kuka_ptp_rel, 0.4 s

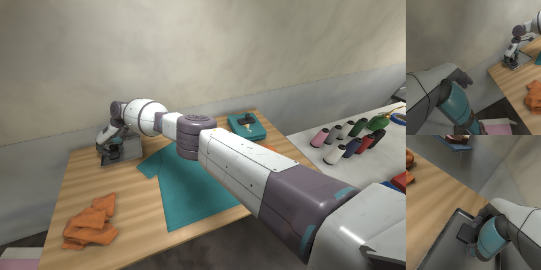R joints 90 -7 -77 30 100 -59 -64, 842 229 25, 0 0 -100, 2 100 0, 39, tips 21 33 153, 29 92 154, 6 92 153. L joints 15 62 48 126 74 -102 14, 467 555 413, 0 0 -100, -100 0 0, 119, tips 21 13 152, 30 -130 154, 6 -130 154. Torso joints 487. Base. Head -20 45. Camera 188 -28 674, 66 -24 -71, -34 -94 0

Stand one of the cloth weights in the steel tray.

R: PTP_REL {A1 -0.12, A2 -0.50, A3 0.21, A4 -1.14, A5 0.10, A6 -0.06, A7 -0.77}
R: GRIP(30.9)
R: SET_thumb({thumb_x -1.3, thumb_y -24.3, thumb_z 7.5})
R: SET_index({index_x -0.6, index_y 16.0, index_z 3.3})
R: SET_middle({middle_x -0.4, middle_y 9.2, middle_z 2.6})
L: PTP_REL {A1 0.01, A2 0.06, A3 -0.14, A4 -0.10, A5 -0.03, A6 0.10, A7 -0.01}
